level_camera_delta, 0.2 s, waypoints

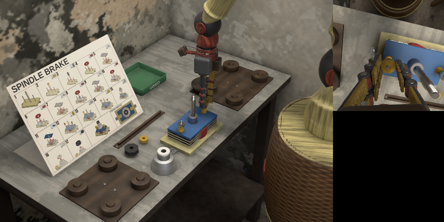R 119 965 1405, 0 100 0, -38 0 -93, 28. Base. Camera 1072, 0 58 81, 100 1 0

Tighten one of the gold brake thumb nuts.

R498500501500500501512 B500500500
